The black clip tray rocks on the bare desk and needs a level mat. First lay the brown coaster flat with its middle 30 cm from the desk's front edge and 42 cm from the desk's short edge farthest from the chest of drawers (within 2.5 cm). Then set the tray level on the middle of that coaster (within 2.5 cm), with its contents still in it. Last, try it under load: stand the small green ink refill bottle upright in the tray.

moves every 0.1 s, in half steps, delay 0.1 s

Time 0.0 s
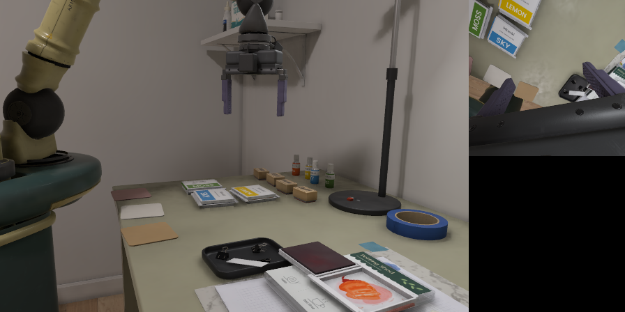C511 R507516450500600501591500459110e433428447

hold
R492506494500502500500
R480514489500508500500
R459528479500514500500
R441544469500522500500
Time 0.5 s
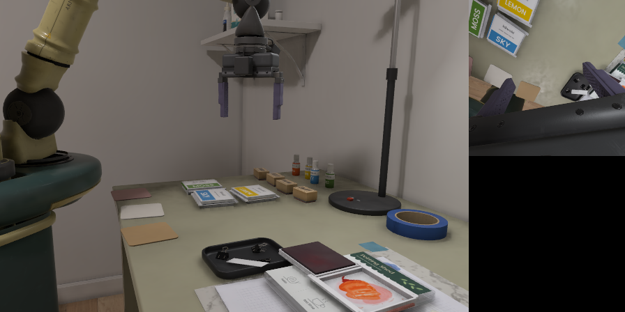C511 R502519447500600501589500454110e431427446

R427554460500526500500
R420558459500528500500
R418558457500528500500
R418560457500528500500
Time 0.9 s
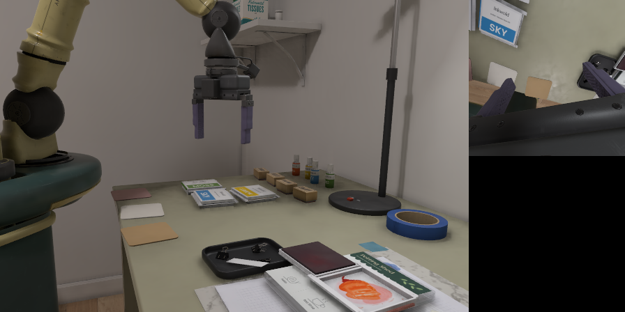C511 R488530439501600501579500439110e426424445

R418560457499530501500
R418560457500530503500
R420560459501528501500
R421562457500528500500
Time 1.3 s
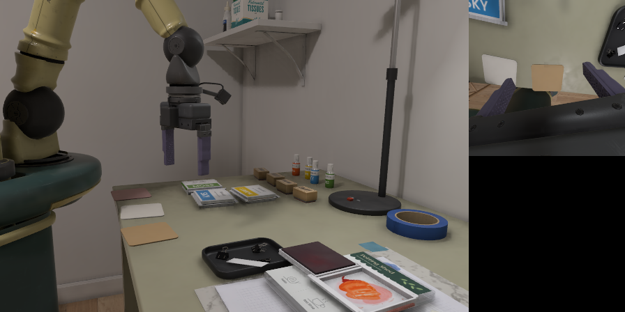C511 R470544430500600501564500423110e423423443

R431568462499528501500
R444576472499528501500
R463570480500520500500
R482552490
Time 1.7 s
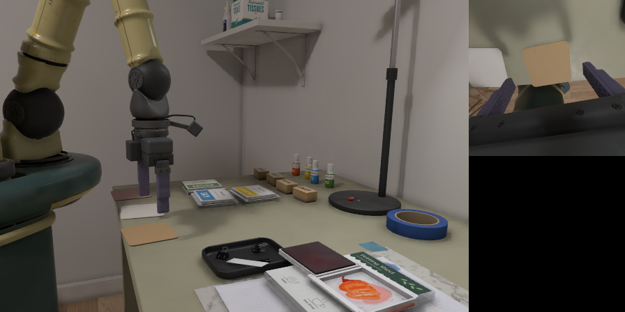C511 R457559422500600500547500411110e429427436

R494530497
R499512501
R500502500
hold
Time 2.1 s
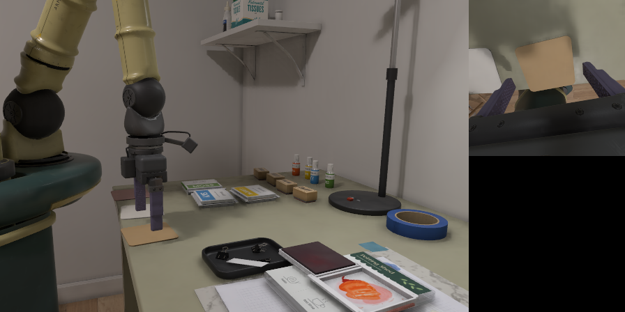C511 R455565421500600500545500411110e436431431

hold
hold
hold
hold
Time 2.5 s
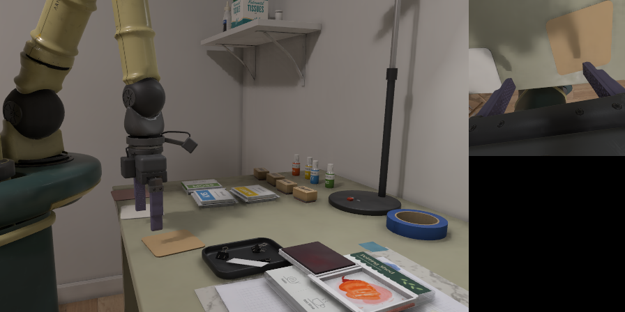C511 R455565421500600500545500411110e436431431

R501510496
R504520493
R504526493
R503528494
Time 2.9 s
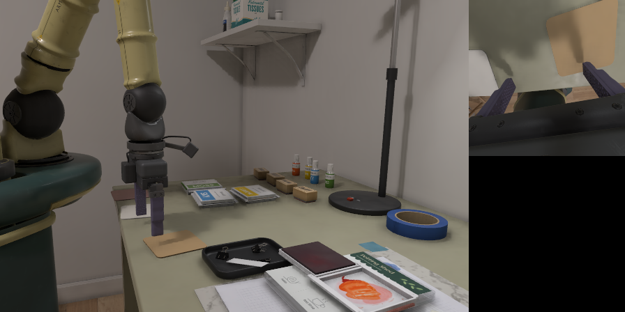C511 R456568420500600500545500411110e438432429

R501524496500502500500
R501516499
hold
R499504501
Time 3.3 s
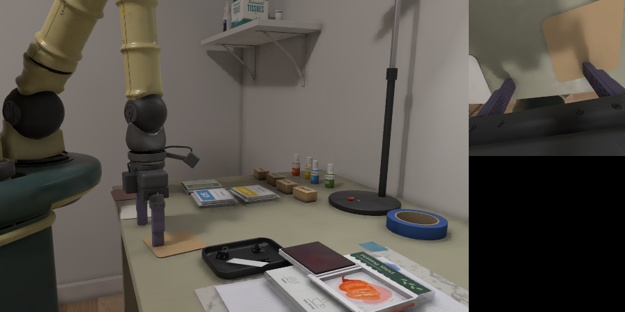C511 R456572420500600500544500410110e443436426

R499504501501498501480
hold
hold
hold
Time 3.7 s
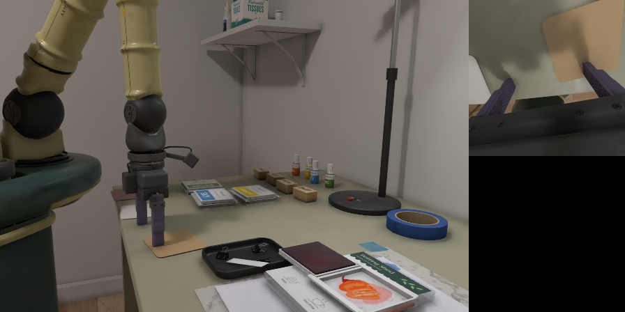C511 R456572420501600499545499411110e443436427

hold
hold
hold
hold
R497496503
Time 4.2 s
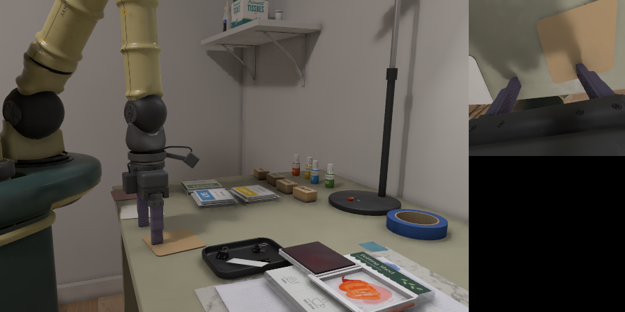C511 R456572419501600499545499411091e443436427

R497480503
R500468500
R500464500
R500472500
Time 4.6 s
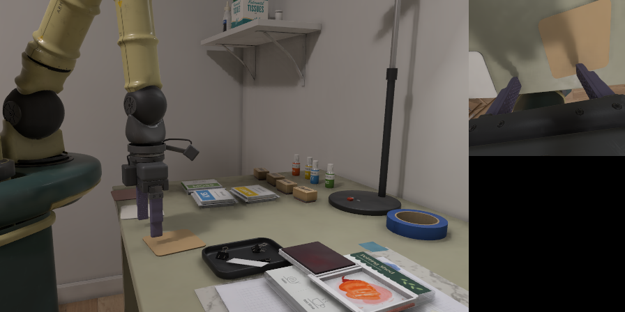C511 R456567420500600500545500411090e439433428

R500486500
hold
hold
R511500492500500500509
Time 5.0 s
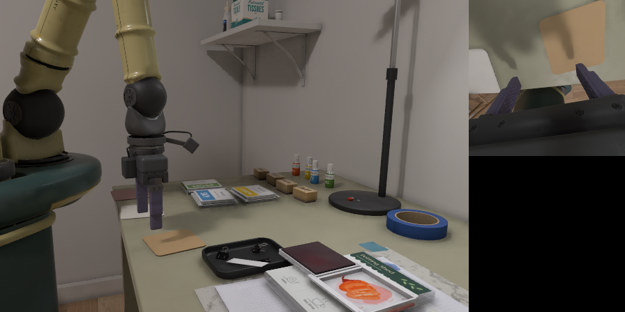C511 R456565420500600500545500411090e436431430

R526500483500498500519
R543500472500494500500
R551500466500494500500
R545500469500496500500
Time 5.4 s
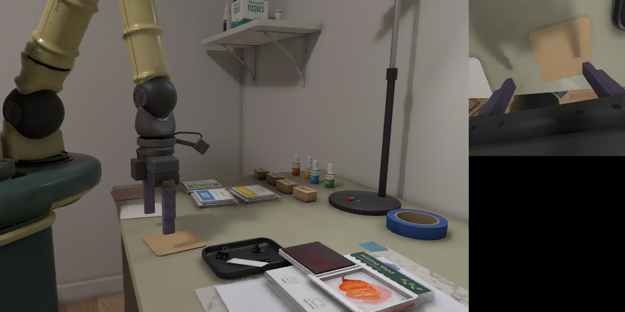C511 R463565415500600500548500412109e438432429

R531500477500496500500
R516500487
hold
hold
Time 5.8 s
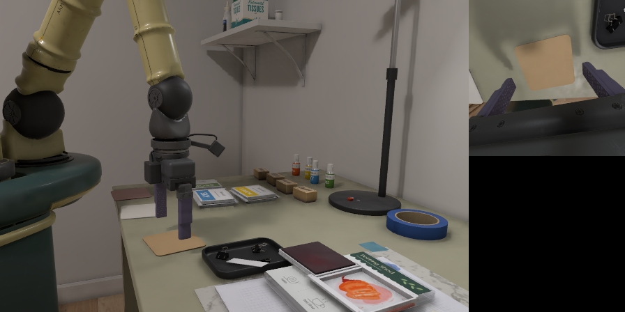C511 R469565411500600500550501413109e441434427

hold
R500510500
R500522500
R500528500
R500528500
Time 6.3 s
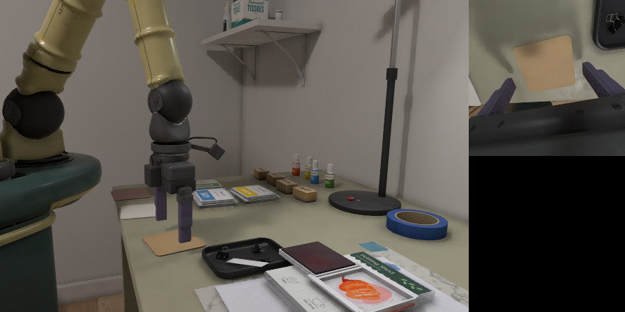C511 R469567411500600500549500413109e442436426

R500522500
R500516500
hold
R500502500
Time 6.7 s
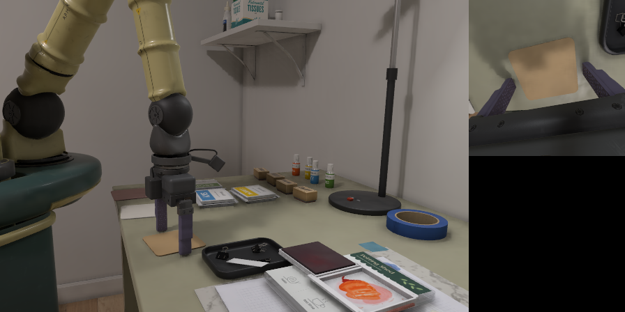C511 R469572411500600500549500413109e446439424

R500500500500500500481
hold
hold
R500500500500500500494
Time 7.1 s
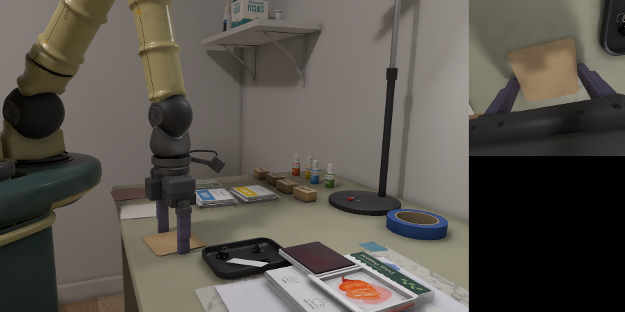C511 R469572411500600500549500413093e446439424

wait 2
R500498500
R500486500
R500472500
R500464500
R500466500
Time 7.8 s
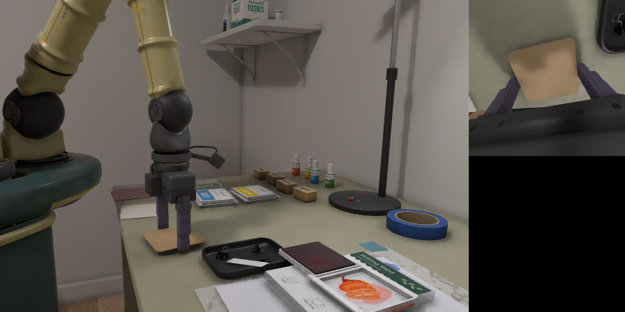C511 R469570411500600500549500413093e444437425

R500478500
hold
hold
hold
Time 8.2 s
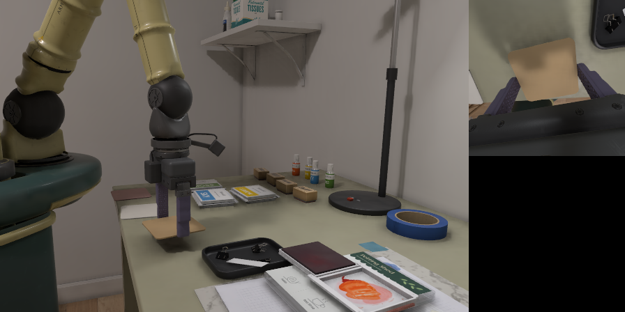C511 R469565411500600500549500413093e440434427

hold
hold
hold
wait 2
R514500509
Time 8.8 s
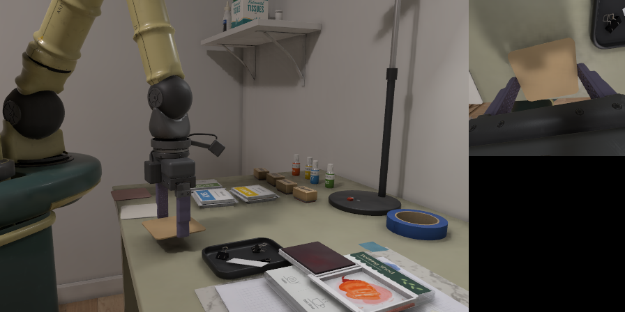C511 R469565411500600500549500413093e441434427

R530500518
R549500530
R569500538
R580500547
